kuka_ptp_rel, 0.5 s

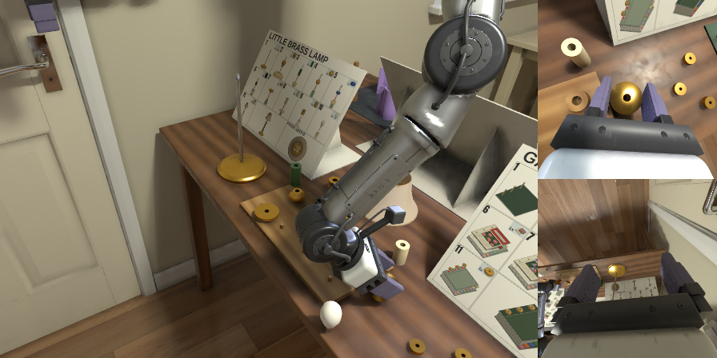R joints 50 19 -36 68 39 -104 24, 634 -225 408, 0 0 -100, 0 -100 0, 94. L joints 19 27 -55 43 37 -90 -11, 261 422 51, -64 38 -67, 51 86 0, 47. Torso joints 642. Base. Camera 688 705 615, -43 -68 -59, -85 53 0

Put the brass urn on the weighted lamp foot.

L: PTP_REL {A1 -2.38, A2 4.08, A3 6.75, A4 19.05, A5 6.00, A6 -14.71, A7 13.72}
L: GRIP(38.0)
